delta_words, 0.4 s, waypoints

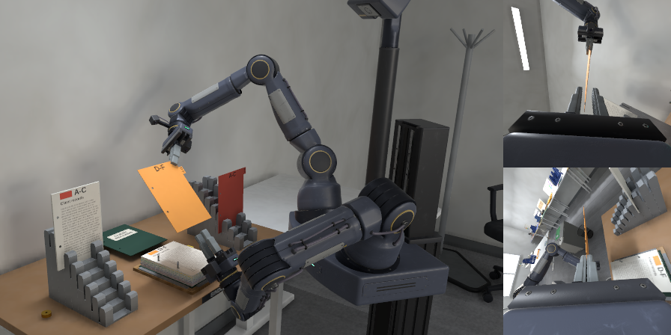R -220 395 1442, 1 49 -87, -58 71 39, 0. L -116 566 1289, -59 -71 40, -58 71 40, 18. Base. Camera 746, 1 27 96, 100 -4 0

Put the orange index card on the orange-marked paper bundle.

R right 0 L left 25 up 30 away 13 B500500500
